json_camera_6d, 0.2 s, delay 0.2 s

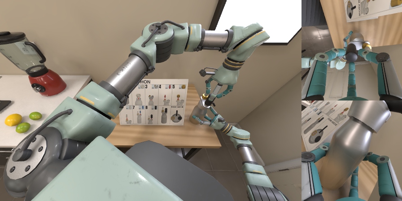R 317 71 658, -71 -53 46, 70 -51 50, 62, tips 0 -63 146, 16 21 143, -18 22 143. L 302 -26 488, 0 68 73, -38 -68 63, 39, tips 0 27 147, 24 -14 146, -24 -13 147. Base. Head 33 47. Camera 1426, 0 -68 -73
{"right": {"position": [0.317, 0.071, 0.658], "rotation": [0.033, -0.678, -0.734, 0.701, -0.508, 0.501], "gripper": 0.062, "thumb": [0.000, -0.063, 0.146], "index": [0.016, 0.021, 0.143], "middle": [-0.018, 0.022, 0.143]}, "left": {"position": [0.302, -0.026, 0.488], "rotation": [-0.923, 0.284, -0.260, -0.385, -0.677, 0.627], "gripper": 0.039, "thumb": [0.000, 0.027, 0.147], "index": [0.024, -0.014, 0.146], "middle": [-0.024, -0.013, 0.147]}, "base": [0.000, 0.000, 0.000], "head": [0.571, 0.820]}

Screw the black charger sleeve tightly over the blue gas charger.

{"right": {"position": [0.317, 0.074, 0.661], "rotation": [0.027, -0.680, -0.732, 0.702, -0.508, 0.498], "gripper": 0.048, "thumb": [0.001, -0.036, 0.145], "index": [0.013, 0.008, 0.140], "middle": [-0.023, 0.004, 0.141]}, "left": {"position": [0.303, -0.021, 0.494], "rotation": [-0.181, 0.721, -0.669, -0.984, -0.132, 0.123], "gripper": 0.038, "thumb": [0.000, 0.027, 0.146], "index": [0.024, -0.014, 0.146], "middle": [-0.024, -0.013, 0.147]}, "base": [0.000, 0.000, 0.000], "head": [0.570, 0.821]}
